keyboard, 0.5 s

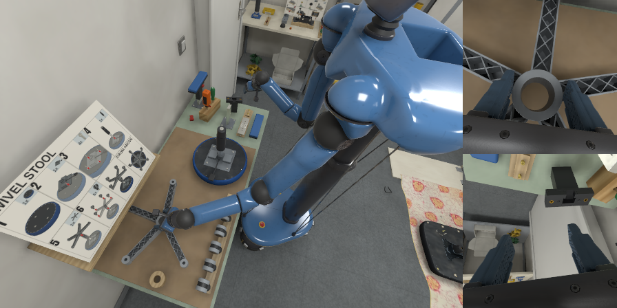R 183 866 1093, -11 82 56, -98 0 -20, 72. L -252 1006 315, -59 77 22, 35 0 94, 67. Base. Camera 1129, 6 82 57, 100 -7 0

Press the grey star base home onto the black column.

L> d64 r77 w56 e13 x10
